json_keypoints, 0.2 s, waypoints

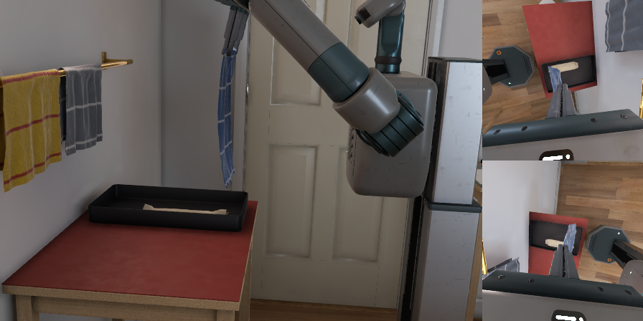R 471 -212 493, 21 0 -98, -98 0 -21, 2. L 468 -56 492, 22 0 -98, 98 -1 22, 2. Base. Camera 275 1408 539, 10 -97 -23, -99 -11 3
{"right": {"points": [445.3, -212.4, 610.2, 481.4, -212.1, 495.2, 460.0, -212.2, 490.6]}, "left": {"points": [442.2, -57.0, 609.6, 478.9, -56.6, 494.9, 457.6, -56.4, 490.1]}, "base": [0.0, 0.0, 0.000]}

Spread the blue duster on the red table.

{"right": {"points": [445.5, -212.2, 610.4, 478.8, -211.9, 494.7, 459.2, -212.0, 490.8]}, "left": {"points": [442.0, -56.6, 610.0, 476.7, -56.0, 494.7, 456.7, -55.8, 490.4]}, "base": [0.0, -0.1, 0.000]}
